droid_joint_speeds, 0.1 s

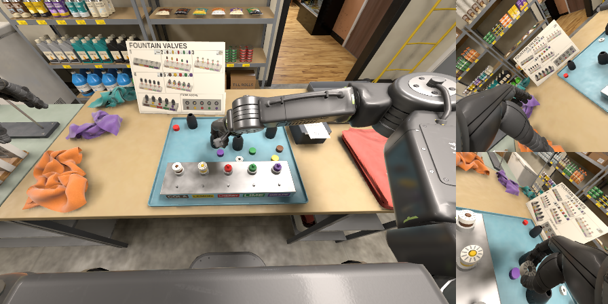R joints 96 29 -102 116 56 -59 65, 477 15 117, 1 0 -100, 83 56 1, 21, tips 12 22 104, 20 56 106, 5 56 105, -8 34 48, -18 34 44. L joints 45 114 -24 123 103 -65 24, 382 402 307, 0 0 -100, -100 0 0, 81, tips 13 10 103, 18 -89 104, 3 -89 105, -11 -90 102, -24 -88 86. Torso joints 665. Base. Head -1 53. Camera 127 0 527, 60 -2 -80, -2 -100 0

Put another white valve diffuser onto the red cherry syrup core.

[0.01, 0.20, -0.02, 0.60, -0.20, -0.24, 0.35, 0.92, 0.000, 0.000, 0.000, 0.000, 0.000, 0.000, 0.000, 0.000, 0.000, 0.000, 0.000, 0.000, 0.000, 0.000, 0.000, -0.01, -0.01, 0.01, 0.00, 0.00, 0.00, 0.00, 0.00, 0.000, 0.000, 0.000, 0.000, 0.000, 0.000, 0.000, 0.000, 0.000, 0.000, 0.000, 0.000, 0.000, 0.000, 0.000, 0.000, 0.000, 0.000, 0.00, 0.00, 0.00]
